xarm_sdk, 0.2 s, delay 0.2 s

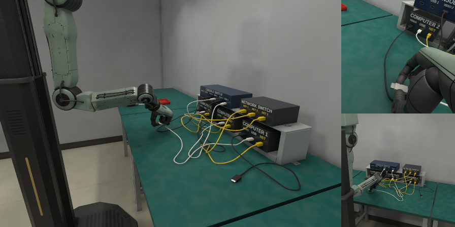R 450 43 832, -10 34 -94, 96 29 0, 1, tips 19 41 128, 25 69 132, 8 54 75, -13 52 68. Base. Camera 216 -923 1211, 28 91 -30, 95 -30 -2
arm.set_servo_cartesian([450.2, 43.3, 832.2, 179.9, -20.7, 106.9])
arm.set_gripper_position(8)
arm.move_thumb(18.8, 41.4, 127.9)
arm.move_index(25.0, 69.4, 131.9)
arm.move_middle(8.2, 53.8, 75.4)
arm.move_ring(-13.3, 51.9, 67.6)
base.move(0.0, 0.0, 0.0)

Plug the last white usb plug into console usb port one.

arm.set_servo_cartesian([440.2, 36.3, 819.4, 180.2, -20.5, 110.2])
arm.set_gripper_position(0)
arm.move_thumb(23.4, 53.6, 122.8)
arm.move_index(27.1, 55.5, 123.8)
arm.move_middle(8.2, 53.8, 75.7)
arm.move_ring(-13.3, 52.0, 67.6)
